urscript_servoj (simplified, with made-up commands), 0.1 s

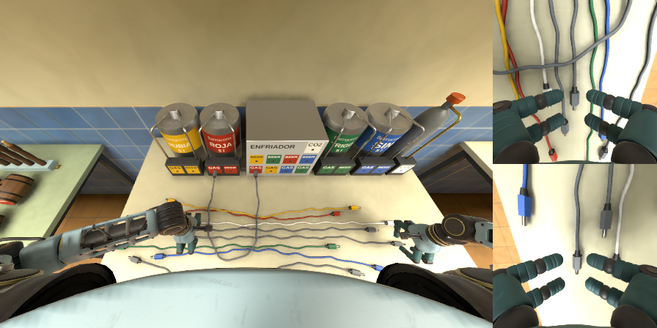R joints 21 100 -81 95 101 -30 -8, 218 -567 55, 0 0 -100, 100 -4 0, 27, tips 19 -21 109, 19 21 109, -19 21 109, -19 -21 109. L joints 14 60 -66 130 35 -78 65, 245 199 56, 0 1 -100, -100 4 0, 26, tips 19 21 109, 19 -21 109, -19 -21 109, -19 21 109. Torso joints 868. Base. Head 0 56. Camera 122 -2 716, 56 0 -83, 0 -100 0
right: servoj([0.3705, 1.7448, -1.4183, 1.6527, 1.7548, -0.5305, -0.1425])
right: rq_move(194)
right: set_thumb([0.019, -0.021, 0.109])
right: set_index([0.019, 0.021, 0.109])
right: set_middle([-0.019, 0.021, 0.109])
right: set_ring([-0.019, -0.021, 0.109])
left: servoj([0.2357, 1.0549, -1.1526, 2.2602, 0.6078, -1.3569, 1.1408])
left: rq_move(196)
left: set_thumb([0.019, 0.021, 0.109])
left: set_index([0.019, -0.021, 0.109])
left: set_middle([-0.019, -0.021, 0.109])
left: set_ring([-0.019, 0.021, 0.109])
set_torso([0.868])
set_base([0.000, 0.000, 0.0000])
set_head([-0.0001, 0.9774])

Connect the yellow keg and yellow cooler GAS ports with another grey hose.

right: servoj([0.3698, 1.7424, -1.4190, 1.6508, 1.7540, -0.5290, -0.1419])
right: rq_move(195)
right: set_index([0.019, 0.022, 0.109])
right: set_ring([-0.019, -0.022, 0.109])
left: servoj([0.2333, 1.0525, -1.1546, 2.2537, 0.6048, -1.3516, 1.1383])
left: set_ring([-0.019, 0.021, 0.110])
set_base([0.000, 0.000, -0.0001])
